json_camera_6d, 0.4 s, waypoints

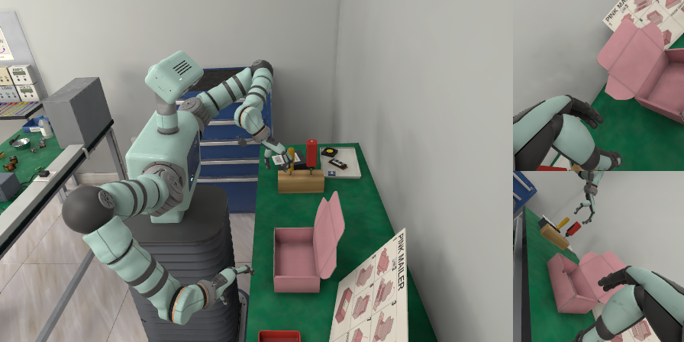R -50 307 956, 42 52 74, 61 -77 19, 81, tips 13 -11 103, 18 88 105, 3 90 106. L 72 -12 1246, 6 83 55, -96 -11 27, 47, tips 13 -9 105, 18 -69 106, 4 -70 105. Base. Camera 1745, -6 -84 -55
{"right": {"position": [-0.050, 0.307, 0.956], "rotation": [-0.673, -0.373, 0.639, 0.611, -0.767, 0.195], "gripper": 0.081, "thumb": [0.013, -0.011, 0.103], "index": [0.018, 0.088, 0.105], "middle": [0.003, 0.090, 0.106]}, "left": {"position": [0.072, -0.012, 1.246], "rotation": [-0.287, 0.541, -0.790, -0.956, -0.108, 0.273], "gripper": 0.047, "thumb": [0.013, -0.009, 0.105], "index": [0.018, -0.069, 0.106], "middle": [0.004, -0.070, 0.105]}, "base": [0.000, 0.000, 0.000]}

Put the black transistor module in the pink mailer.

{"right": {"position": [-0.050, 0.306, 0.957], "rotation": [-0.673, -0.373, 0.639, 0.611, -0.767, 0.196], "gripper": 0.081, "thumb": [0.013, -0.010, 0.103], "index": [0.018, 0.088, 0.105], "middle": [0.004, 0.089, 0.106]}, "left": {"position": [0.118, -0.116, 1.351], "rotation": [0.066, 0.543, -0.837, -0.996, 0.087, -0.022], "gripper": 0.048, "thumb": [0.013, -0.009, 0.105], "index": [0.018, -0.069, 0.106], "middle": [0.004, -0.069, 0.105]}, "base": [0.000, 0.000, 0.000]}
